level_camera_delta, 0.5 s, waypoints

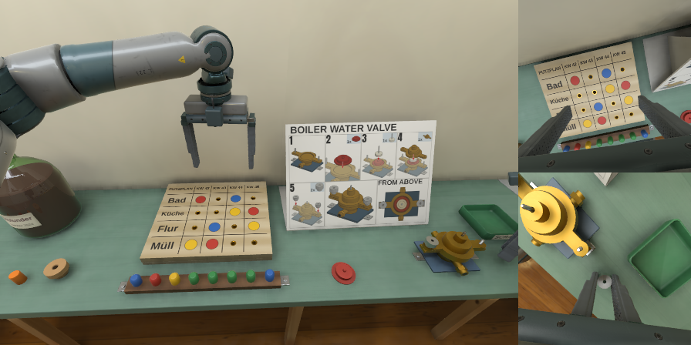R 624 529 344, 1 100 0, 76 0 65, 26. L -90 356 488, 0 100 0, 100 0 -4, 128. Base. Camera 565, 0 62 78, 100 0 0

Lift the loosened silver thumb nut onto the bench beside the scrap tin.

R500517500500523500490 L500500500500500500500 B500500500
